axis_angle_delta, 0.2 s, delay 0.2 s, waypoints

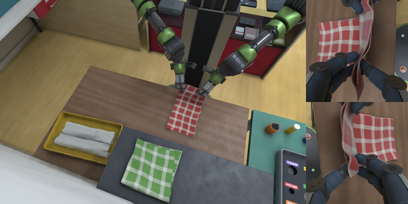R 212 -47 85, 52 32 -80, 85 -6 53, 0, tips 0 -10 147, 12 5 148, -12 6 147. L 218 55 86, 45 -42 -79, -85 6 -52, 0, tips 0 6 146, 12 -6 147, -12 -5 148. Base. Camera 762 -21 902, -45 -16 -88, -29 96 -2

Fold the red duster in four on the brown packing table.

right position: 4.1 -0.4 2.6; rotation: 0.06 1.00 -0.04 0.9; thumb: 0.0 2.6 -1.4; index: 0.0 -2.0 -1.1; middle: 0.0 -1.9 -0.9
left position: 4.1 -0.3 2.6; rotation: 0.13 0.99 0.08 5.5; thumb: 0.0 -2.3 -1.4; index: 0.0 1.8 -0.9; middle: 0.0 2.0 -1.1
base: 0.0 0.0 0.0
